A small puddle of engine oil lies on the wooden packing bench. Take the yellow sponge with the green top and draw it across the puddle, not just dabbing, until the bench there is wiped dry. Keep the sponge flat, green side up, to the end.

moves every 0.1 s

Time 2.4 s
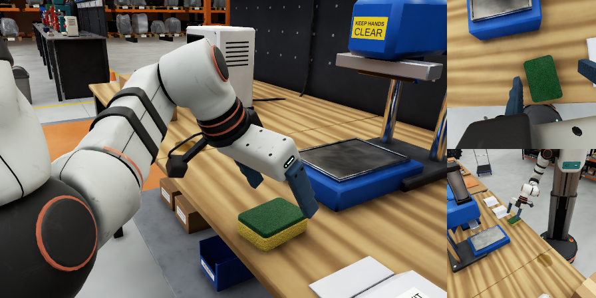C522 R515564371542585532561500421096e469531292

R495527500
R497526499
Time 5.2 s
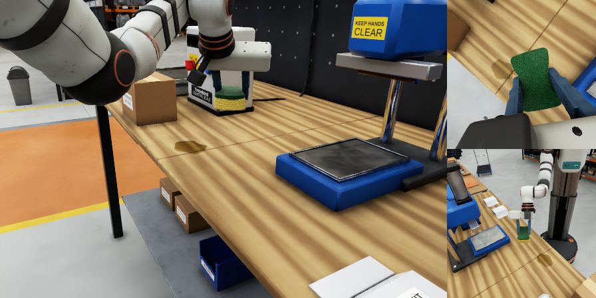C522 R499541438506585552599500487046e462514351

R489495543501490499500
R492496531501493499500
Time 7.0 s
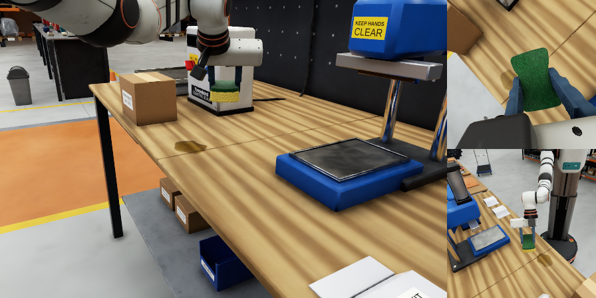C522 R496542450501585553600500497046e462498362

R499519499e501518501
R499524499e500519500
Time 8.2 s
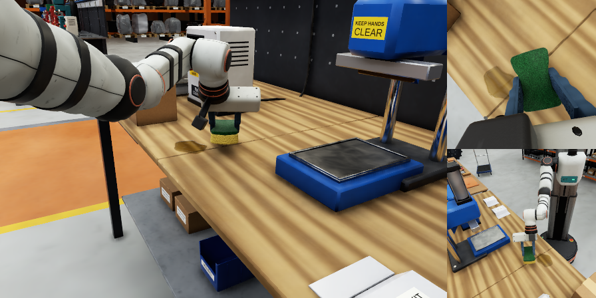C522 R496567450501585553600500497046e462522362

R499517499e500517501
R499514499e500517501
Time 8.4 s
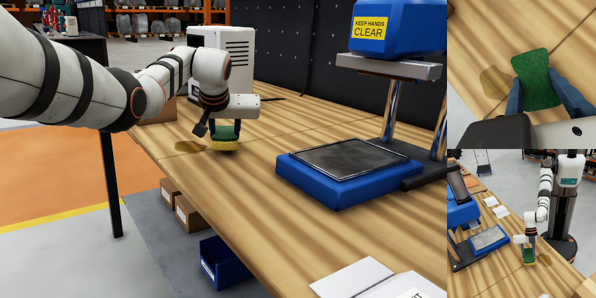C522 R496571450501585553600500497046e462526362

R498509499e500515501
Re500509501
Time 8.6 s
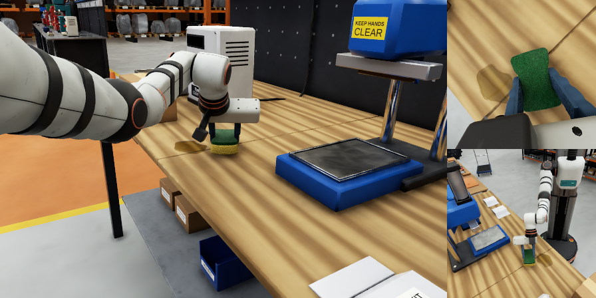C522 R495573450501585553600500497046e462530362

hold
hold
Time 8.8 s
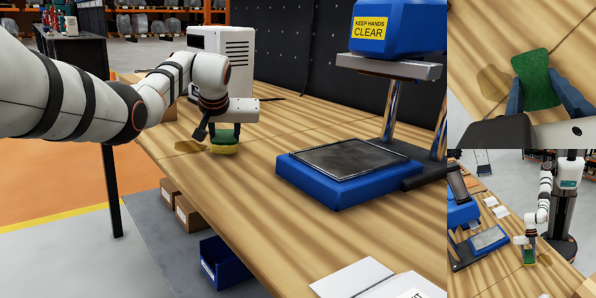C522 R495572450501585553600500497046e462531362

hold
hold
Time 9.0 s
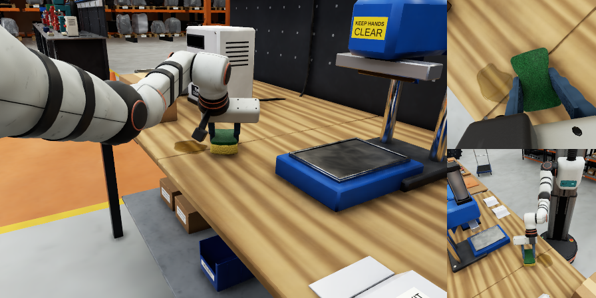C522 R495572450501585553600500497046e462531362

R497505500
R494509501
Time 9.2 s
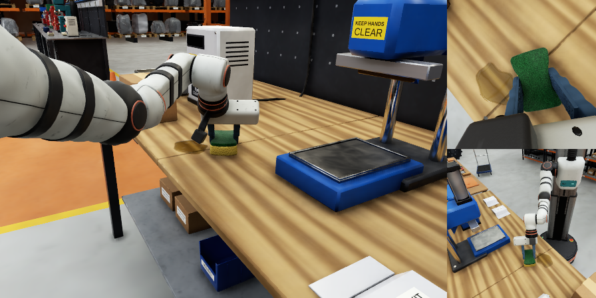C522 R495574451501585553600500497047e462531362

R488506504500501500500
R483503507500503500500
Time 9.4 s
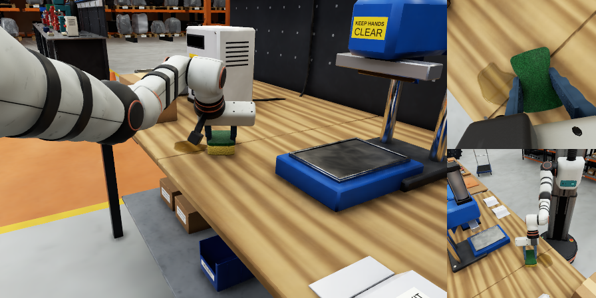C522 R493575452502585553600500496047e461531362

R479503508500503500500
R477502507
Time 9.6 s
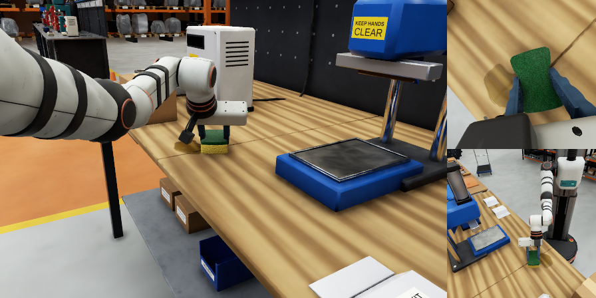C522 R488575454504585553600500493047e458530363

R476502506
R476502505
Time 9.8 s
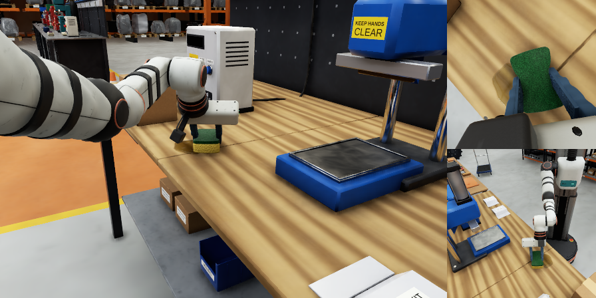C522 R484575455504584553600499493047e455530363

R476502504
R475502504
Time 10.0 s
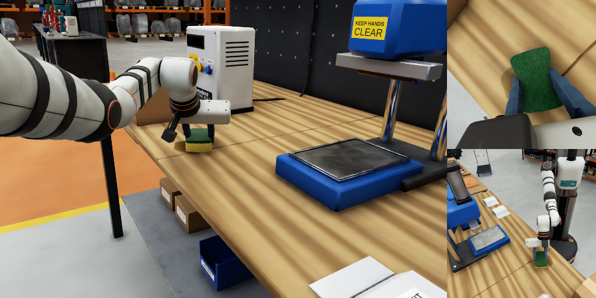C522 R479575456504584553600499493047e453531364

R475502504
R475502504
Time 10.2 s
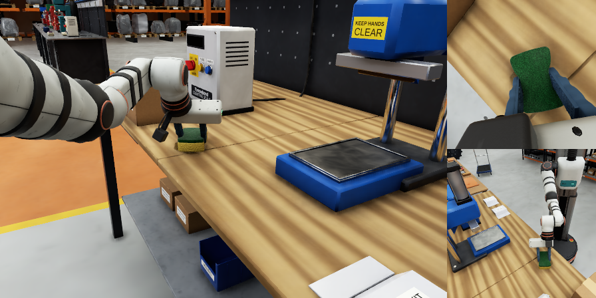C522 R474575457504584553600499493047e450531364

R475502504
R476502504
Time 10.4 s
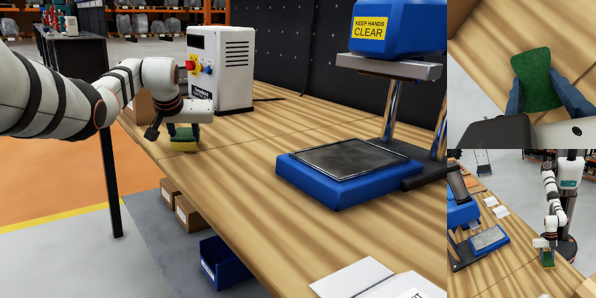C522 R469575458504584553600499493047e447530364

R475501505
R475501504
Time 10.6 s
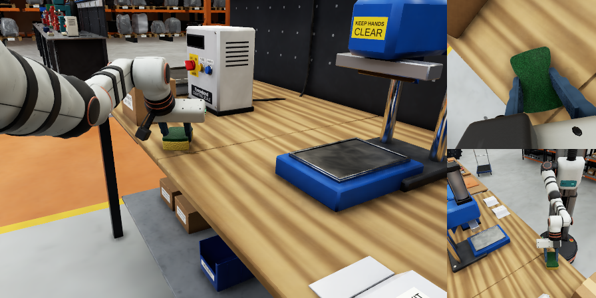C522 R464575459504584553600499493047e445529365

R479502500
R484502496
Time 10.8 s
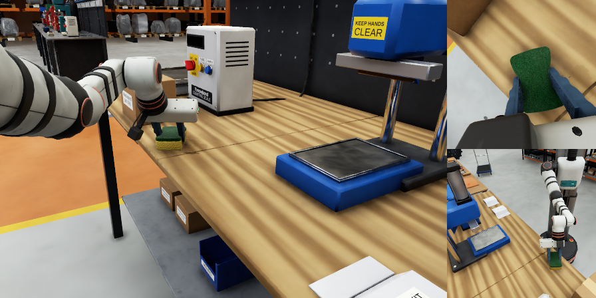C522 R460575459504584553600499493047e443530365

R498501493
R510502492
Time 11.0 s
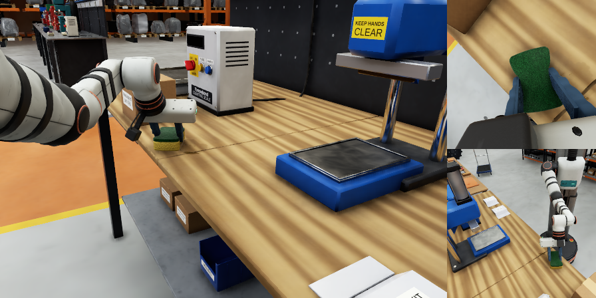C522 R461575458504584553600500494046e442532364

R519502493
R523502494
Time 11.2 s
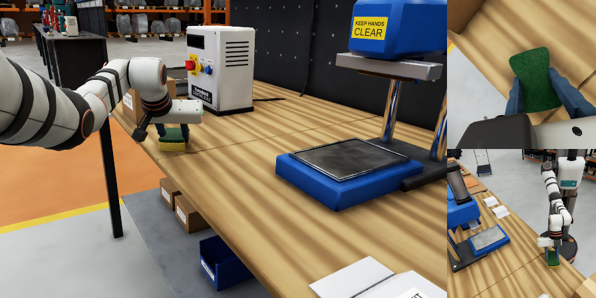C522 R465575457503584554600500494046e444533363

R523501494499501500500
R523501493
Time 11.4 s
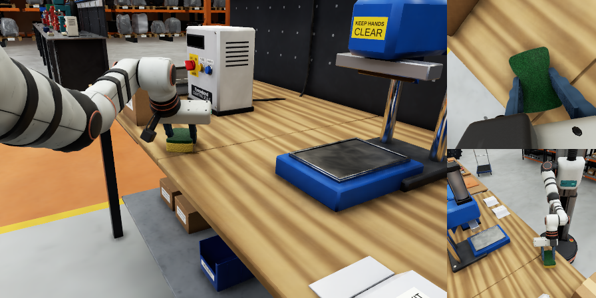C522 R470575456504585553600500493046e446534363

R523501494
R523501494
